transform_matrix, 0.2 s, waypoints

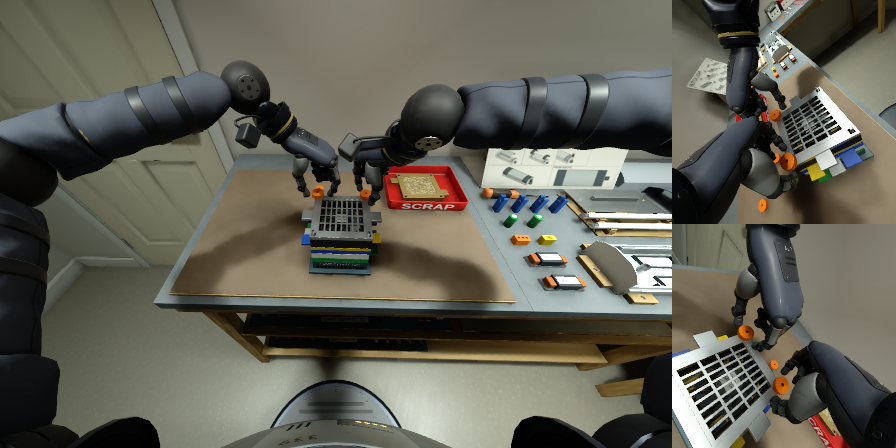R 502 -65 152, 0 -1 -100, 92 39 0, 21, tips 14 22 124, 15 73 126, 6 43 74, -10 40 66, -21 39 60. L 508 37 151, 0 1 -100, -3 100 1, 22, tips 15 -21 124, 15 -72 125, 6 -43 74, -10 -40 66, -21 -39 60. Base. Head 0 48. Camera 129 0 466, 67 0 -74, 0 -100 0
right matrix: -0.386 0.922 0.001 0.502 0.922 0.386 -0.005 -0.065 -0.005 -0.001 -1.000 0.152; gripper: 0.021; thumb: 0.014 0.022 0.124; index: 0.015 0.073 0.126; middle: 0.006 0.043 0.074; ring: -0.010 0.040 0.066; little: -0.021 0.039 0.060
left matrix: -0.999 -0.035 -0.002 0.508 -0.035 0.999 0.009 0.037 0.002 0.009 -1.000 0.151; gripper: 0.022; thumb: 0.015 -0.021 0.124; index: 0.015 -0.072 0.125; middle: 0.006 -0.043 0.074; ring: -0.010 -0.040 0.066; little: -0.021 -0.039 0.060
base: 0.000 0.000 0.000
head: -0.002 0.837

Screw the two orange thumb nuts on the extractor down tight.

right matrix: -0.698 0.717 0.001 0.503 0.717 0.698 0.004 -0.065 0.002 0.004 -1.000 0.153; gripper: 0.022; middle: 0.006 0.044 0.074; ring: -0.010 0.040 0.065
left matrix: -0.917 -0.399 -0.004 0.507 -0.399 0.917 -0.001 0.037 0.004 0.001 -1.000 0.151
head: -0.003 0.837
